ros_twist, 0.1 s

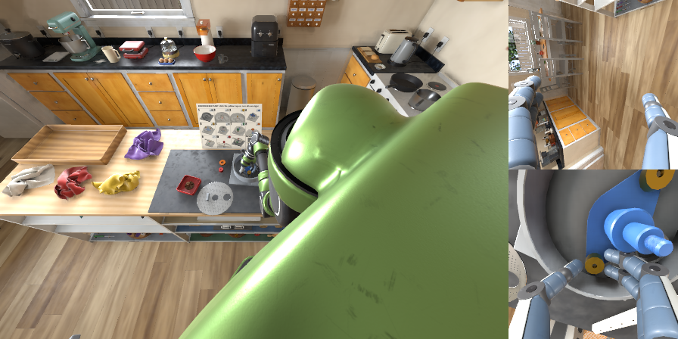R 431 -492 72, 0 -1 -100, -35 -94 1, 27, tips 0 -22 146, 12 23 147, -12 22 147. L 409 407 266, 71 41 -57, -49 -28 -82, 126, tips 0 75 145, 12 -74 147, -12 -74 147. Base. Head -54 56. Camera 75 -59 922, 33 -45 -83, -81 -59 0

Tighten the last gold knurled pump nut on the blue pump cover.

right_twist: {linear: {x: -0.009, y: -0.001, z: -0.001}, angular: {x: 0.00, y: 0.00, z: 0.00}}
right_gripper: {position: 0.028}
right_thumb: {thumb_x: 0.000, thumb_y: 0.000, thumb_z: 0.000}
right_index: {index_x: 0.000, index_y: 0.000, index_z: 0.000}
right_middle: {middle_x: 0.000, middle_y: 0.000, middle_z: 0.000}
left_twist: {linear: {x: 0.000, y: 0.000, z: 0.000}, angular: {x: 0.00, y: 0.00, z: 0.00}}
left_gripper: {position: 0.126}
left_thumb: {thumb_x: 0.000, thumb_y: 0.000, thumb_z: 0.000}
left_index: {index_x: 0.000, index_y: 0.000, index_z: 0.000}
left_middle: {middle_x: 0.000, middle_y: 0.000, middle_z: 0.000}
cmd_vel: {linear: {x: 0.000, y: 0.000}, angular: {z: 0.00}}
head: {pan: 0.00, tilt: 0.00}
